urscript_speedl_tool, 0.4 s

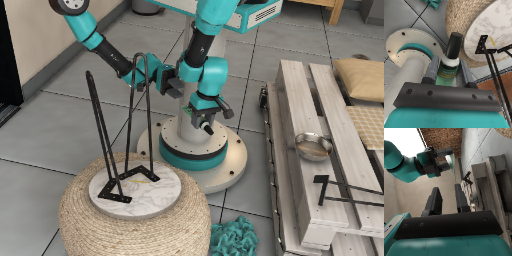R 9 692 1173, 59 6 -80, -6 100 3, 30. L 94 715 1022, -8 100 -1, -88 -8 -48, 38. Camera 1221, 5 59 81, 100 -9 0

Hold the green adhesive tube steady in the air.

speedl(in_tool([0.000, 0.000, 0.018, 0.00, 0.00, 0.00]), a=5) # right
rq_move(174) # right
speedl(in_tool([-0.038, -0.052, -0.021, -0.01, -0.07, -0.29]), a=5) # left
rq_move(160) # left
